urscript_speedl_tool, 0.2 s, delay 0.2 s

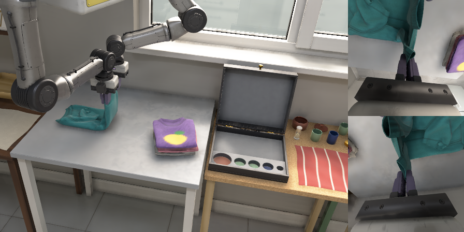R -212 738 1317, -2 100 -5, -98 -1 19, 7. L -235 738 1198, 0 100 5, 98 1 -20, 5. Base. Camera 895, 2 56 83, 100 -4 0

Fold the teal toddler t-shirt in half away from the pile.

speedl(in_tool([0.000, 0.105, -0.011, 0.16, 0.02, 0.01]), a=5) # right
rq_move(235) # right
speedl(in_tool([-0.001, -0.107, -0.011, -0.18, 0.00, -0.01]), a=5) # left
rq_move(237) # left
set_base([0.000, 0.000, 0.00])
